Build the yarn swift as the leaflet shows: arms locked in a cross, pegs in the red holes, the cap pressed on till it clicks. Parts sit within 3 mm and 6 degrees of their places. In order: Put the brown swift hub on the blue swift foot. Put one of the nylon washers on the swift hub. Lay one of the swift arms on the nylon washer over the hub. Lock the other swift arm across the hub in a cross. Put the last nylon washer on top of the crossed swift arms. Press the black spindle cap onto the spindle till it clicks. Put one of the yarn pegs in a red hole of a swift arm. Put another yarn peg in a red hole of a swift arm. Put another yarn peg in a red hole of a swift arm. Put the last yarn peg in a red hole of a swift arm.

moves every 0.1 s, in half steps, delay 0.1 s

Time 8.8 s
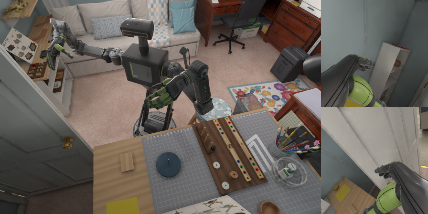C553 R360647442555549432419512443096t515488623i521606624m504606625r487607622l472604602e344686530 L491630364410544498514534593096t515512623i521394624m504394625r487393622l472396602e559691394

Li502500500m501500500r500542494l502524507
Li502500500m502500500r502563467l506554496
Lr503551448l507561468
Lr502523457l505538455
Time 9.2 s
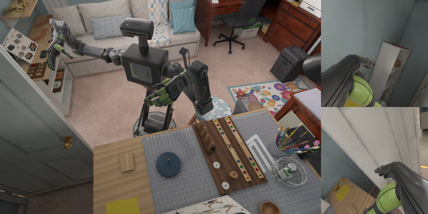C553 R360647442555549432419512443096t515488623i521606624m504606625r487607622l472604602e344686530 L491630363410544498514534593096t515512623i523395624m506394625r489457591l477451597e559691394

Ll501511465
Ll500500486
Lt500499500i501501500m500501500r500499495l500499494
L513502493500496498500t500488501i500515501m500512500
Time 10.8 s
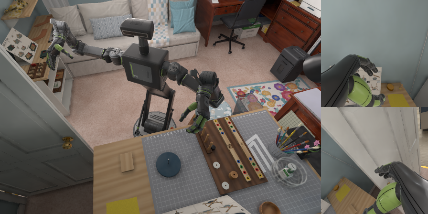C553 R360647442555549432419512443096t515488623i521606624m504606625r487607622l472604602e344686530 L527653340434561456461523589054t515487625i523419625m506418625r490460565l479461559e578695409

L559580490511464495500e555490572
L555576494511468495500e561456591
L547564497509472493500e555416594
L543558496509474493500e536418576
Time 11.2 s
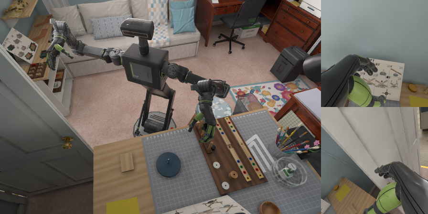C553 R360647442555549432419512443096t515488623i521606624m504606625r487607622l472604602e344686530 L541671337451568445439518577057t515489624i523417625m506417625r490460566l479461560e592687429

L547564495511472495500
L553576491511468495500
L557584490513466493500
L558584488513464493500
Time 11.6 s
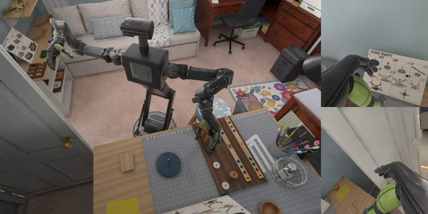C553 R360647442555549432419512443096t515488623i521606624m504606625r487607622l472604602e344686530 L551685335464573442425515565057t515489624i523417625m506417625r490460566l479461560e594678436

L558584488512464497500
L558584488512464501500
L559582490512464503500
L559584490514464503500
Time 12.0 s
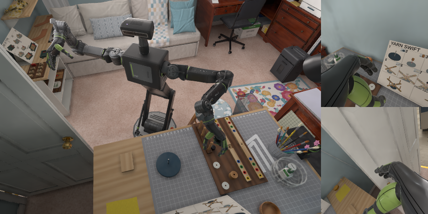C553 R360647442555549432419512443096t515488623i521606624m504606625r487607622l472604602e344686530 L564704332481579441411511544057t515489624i523417625m506417625r490460566l479461560e594680434

L560584488514464503500
L558584488514464503500
L558582488512464503500
L559584490512464503500
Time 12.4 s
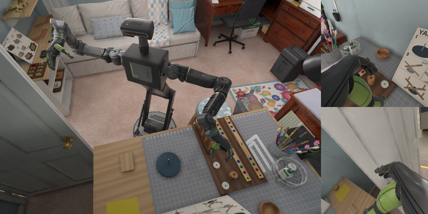C553 R360647442555549432419512443096t515488623i521606624m504606625r487607622l472604602e344686530 L579724329495584447401504516057t515489624i523417625m506417625r490460566l479461560e591691427

L559584490512464503500
L557582490514464503500
L556580488512466503500
L553576489512468503500
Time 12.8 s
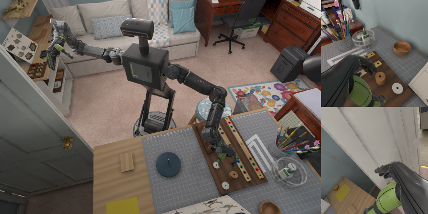C553 R360647442555549432419512443096t515488623i521606624m504606625r487607622l472604602e344686530 L592743327505589455400501491057t515489624i523417625m506417625r490460566l479461560e585705420

L543558492510474501500
L529540495506480501500
L516520498
L506504501500496500500
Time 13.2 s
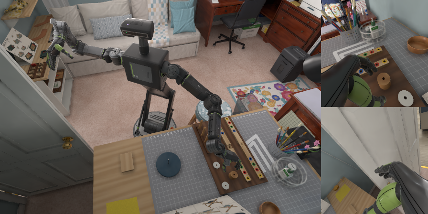C553 R360647442555549432419512443096t515488623i521606624m504606625r487607622l472604602e344686530 L599753325510591461403500476057t515489624i523417625m506417625r490460566l479461560e579711415

hold
hold
hold
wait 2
L502494502
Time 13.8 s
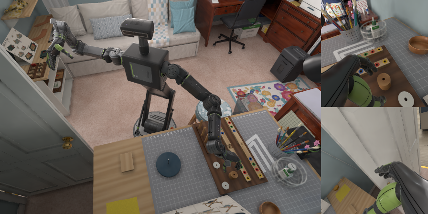C553 R360647442555549432419512443096t515488623i521606624m504606625r487607622l472604602e344686530 L599753325510591461403500476057t515489624i523417625m506417625r490460566l479461560e578711414

hold
hold
hold
L505502507492500497500
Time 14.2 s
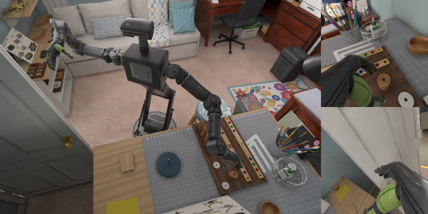C553 R360647442555549432419512443096t515488623i521606624m504606625r487607622l472604602e344686530 L600752325510591460403500476057t515489624i523417625m506417625r490460566l479461560e578711414

L511508513486500497500
L516512518480500496500
L520512518477500494500
L516510516479500494500
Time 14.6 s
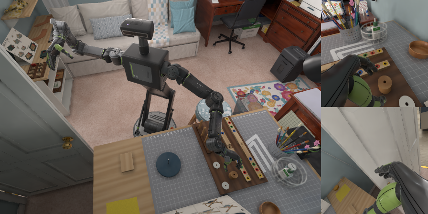C553 R360647442555549432419512443096t515488623i521606624m504606625r487607622l472604602e344686530 L602755327513586451403500475057t515489624i523417625m506417625r490460566l479461560e583710419

L511508513486500497500
L505502507492500499500
hold
L500498502
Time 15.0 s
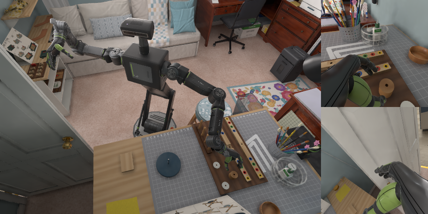C553 R360647442555549432419512443096t515488623i521606624m504606625r487607622l472604602e344686530 L604756328515581443403500476057t515489624i523417625m506417625r490460566l479461560e587707423

hold
L500500500
L501514490
L504530480502500500500
L502538476
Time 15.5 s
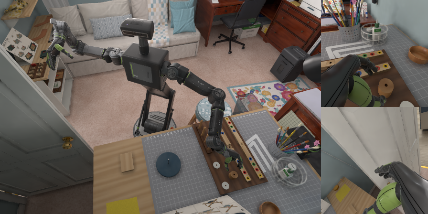C553 R360647442555549432419512443096t515488623i521606624m504606625r487607622l472604602e344686530 L605757328515581443403500475057t515489624i523417625m506417625r490460566l479461560e586708423

L502532478
L504528480
L504524484
L501514492
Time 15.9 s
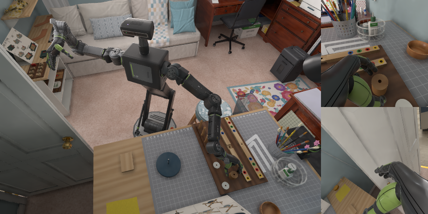C553 R360647442555549432419512443096t515488623i521606624m504606625r487607622l472604602e344686530 L606765322514581444403500476057t515489624i523417625m506417625r490460566l479461560e580715418

hold
hold
Lt500495500i500505500m500505500
hold
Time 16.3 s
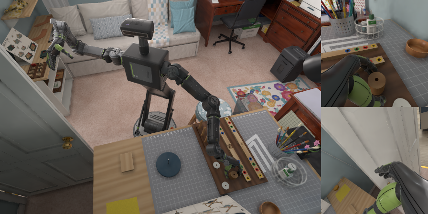C553 R360647442555549432419512443096t515488623i521606624m504606625r487607622l472604602e344686530 L606767321514581443403500475056t515489624i523418625m506418625r490460566l479461560e578717417

Lt500495500i500505500m500505500
Lt500496500i500505500m501505500
Lt500496500i500505500m501505500
Lt500496500i500505500m500505500
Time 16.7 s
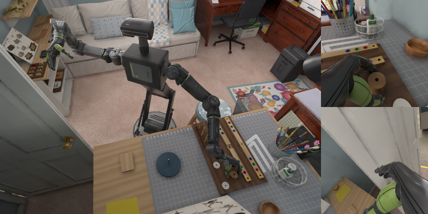C553 R360647442555549432419512443096t515488623i521606624m504606625r487607622l472604602e344686530 L606767321515581443403500475043t515483624i523425625m507425625r490460566l479461560e578717417

Lt500496500i500505500m500505500
Lt500496500i500505500m500505500
Lt500501500i500505500m500501500
Lt500499500i500501500m500501500
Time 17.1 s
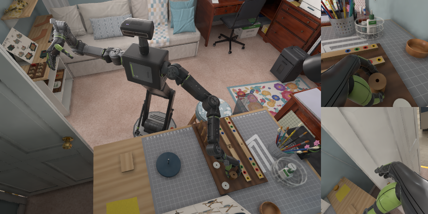C553 R360647442555549432419512443096t515488623i521606624m504606625r487607622l472604602e344686530 L606767321515581443403500475037t515481625i523430626m507429626r490460566l479461560e579717417

Lt500492499i500502500m500503499r500500499l500500499
Lt501485498i500504499m500506498r500500497l501500497
Lt501483496i499506498m500508497
Lt501485497i499507498r500500497l501499497
Lt501485497i499509498m499509498r500500497l501500497
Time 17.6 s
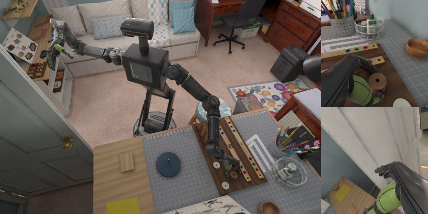C553 R360647442555549432419512443096t515488623i521606624m504606625r487607622l472604602e344686530 L606767321515581443403500475034t515479625i524430626m507429625r490460564l479461557e579717417

Ll500500498
Lr500500497l500500498
L500494502
L500478502r500499497l500499498
